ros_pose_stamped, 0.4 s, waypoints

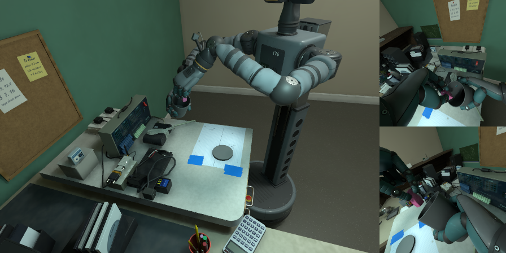R 499 -103 973, 0 84 -55, 100 0 0, 49, tips 15 13 124, 21 79 125, 4 76 125, -12 77 122, -28 86 109. L 500 -63 1075, -5 -36 -93, -100 3 4, 6, tips 15 -34 125, 24 -55 126, 6 -56 126, -10 -40 65, -21 -40 58. Camera 774 586 1455, -32 -72 -61, -88 46 -8
right_pose: {position: {x: 0.4993, y: -0.1027, z: 0.9725}, orientation: {x: -0.622, y: -0.621, z: -0.336, w: 0.338}}
right_gripper: {position: 0.0491}
right_thumb: {thumb_x: 0.0155, thumb_y: 0.0132, thumb_z: 0.1237}
right_index: {index_x: 0.0214, index_y: 0.0790, index_z: 0.1247}
right_middle: {middle_x: 0.0042, middle_y: 0.0756, middle_z: 0.1253}
right_ring: {ring_x: -0.0122, ring_y: 0.0768, ring_z: 0.1216}
right_little: {little_x: -0.0278, little_y: 0.0861, little_z: 0.1088}
left_pose: {position: {x: 0.5004, y: -0.0628, z: 1.0748}, orientation: {x: 0.688, y: -0.702, z: 0.114, w: 0.147}}
left_gripper: {position: 0.0063}
left_thumb: {thumb_x: 0.0147, thumb_y: -0.0342, thumb_z: 0.1248}
left_index: {index_x: 0.0236, index_y: -0.0547, index_z: 0.1260}
left_middle: {middle_x: 0.0063, middle_y: -0.0563, middle_z: 0.1257}
left_ring: {ring_x: -0.0096, ring_y: -0.0400, ring_z: 0.0651}
left_little: {little_x: -0.0212, little_y: -0.0396, little_z: 0.0581}

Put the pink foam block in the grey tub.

right_pose: {position: {x: 0.4993, y: -0.1025, z: 0.9727}, orientation: {x: -0.622, y: -0.621, z: -0.336, w: 0.338}}
right_gripper: {position: 0.0338}
right_thumb: {thumb_x: 0.0155, thumb_y: 0.0439, thumb_z: 0.1187}
right_index: {index_x: 0.0212, index_y: 0.0634, index_z: 0.1229}
right_middle: {middle_x: 0.0045, middle_y: 0.0657, middle_z: 0.1229}
right_ring: {ring_x: -0.0122, ring_y: 0.0689, ring_z: 0.1198}
right_little: {little_x: -0.0279, little_y: 0.0850, little_z: 0.1090}
left_pose: {position: {x: 0.4992, y: -0.0704, z: 1.0639}, orientation: {x: 0.689, y: -0.701, z: 0.116, w: 0.143}}
left_gripper: {position: 0.0000}
left_thumb: {thumb_x: 0.0149, thumb_y: -0.0363, thumb_z: 0.1245}
left_index: {index_x: 0.0233, index_y: -0.0533, index_z: 0.1256}
left_middle: {middle_x: 0.0062, middle_y: -0.0548, middle_z: 0.1252}
left_ring: {ring_x: -0.0096, ring_y: -0.0400, ring_z: 0.0653}
left_little: {little_x: -0.0210, little_y: -0.0397, little_z: 0.0581}
